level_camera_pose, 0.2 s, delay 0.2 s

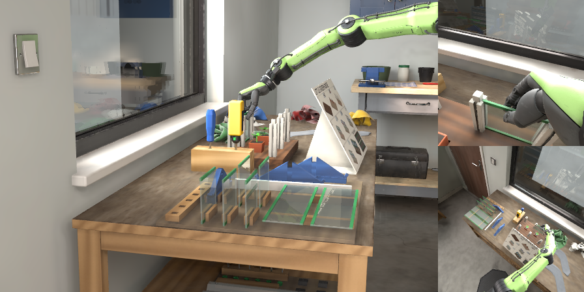R 99 316 2178, -15 91 -40, -96 -3 28, 0, tips 15 40 125, 24 54 125, 6 55 126, -10 39 61. Base. Camera 451, 0 19 98, 100 0 0
R525579794485591460404497528000t500500500i500500500m500500500r500500500 B500500500

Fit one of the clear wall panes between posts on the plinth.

R525580794485590460404497528000t501512496i499495498m500495498r500501499
